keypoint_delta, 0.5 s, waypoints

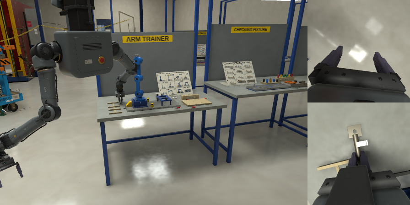R -369 678 2149, -6 93 37, 98 -1 17, 15. L -835 787 1007, 35 91 -24, -70 8 -71, 94. Base. Camera 1456, 0 31 95, 100 2 0

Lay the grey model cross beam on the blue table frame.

R493446447502470553474470549 L500500500 B500500500
